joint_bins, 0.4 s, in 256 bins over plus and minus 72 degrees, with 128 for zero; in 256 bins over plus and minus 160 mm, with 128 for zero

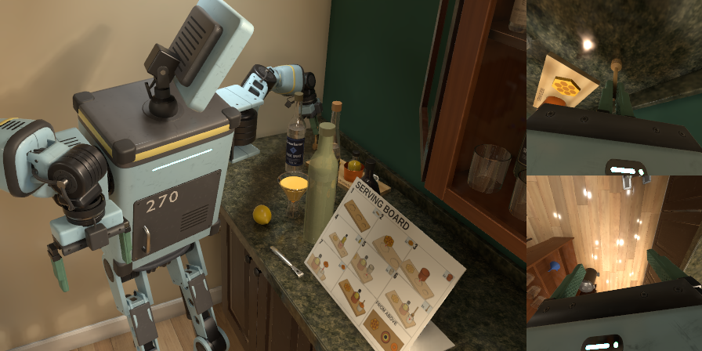R joints 4 132 27 111 132 -85 34, 366 -338 1241, 0 0 -100, 0 100 0, 110. L joints 100 135 -119 42 137 -68 -80, -201 820 952, 30 13 -95, -43 90 -1, 7. Torso joints 489. Base. Camera 1114 -587 1891, -65 56 -52, 64 77 2

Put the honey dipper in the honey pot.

128 128 128 128 128 128 128 255 114 128 137 135 134 124 125 1 128 128 128 128
